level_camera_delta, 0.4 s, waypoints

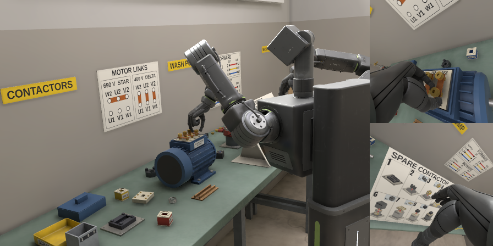R 441 298 1612, 0 100 0, -50 0 87, 81, tips 13 -10 103, 18 89 104, 3 90 105, -11 90 102, -24 88 86. L 24 398 1521, 0 100 1, 99 0 16, 12, tips 13 -22 104, 13 -57 106, 5 -36 62, -8 -33 56, -18 -33 50. Base. Camera 599, -2 23 97, 100 7 0

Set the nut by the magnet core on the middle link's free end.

R500500500 L499501500500503500492t500494500i500505500m500500500r500500500l500500500 B500500500
